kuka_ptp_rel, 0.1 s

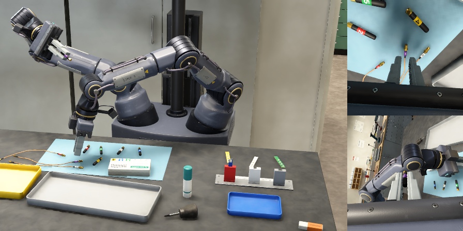R joints 90 54 127 92 -22 70 -156, 414 -281 333, 45 82 -34, 25 -48 -84, 8. L joints -35 64 15 57 -26 61 -10, 512 -215 45, 12 -23 -97, 89 45 0, 14. Torso joints 449. Camera 1938 412 845, -89 -19 -40, -22 98 1

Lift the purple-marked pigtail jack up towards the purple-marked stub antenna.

R: GRIP(0.0)
L: PTP_REL {A1 0.01, A2 0.04, A3 -0.05, A4 0.20, A5 -0.02, A6 -0.24, A7 0.07}
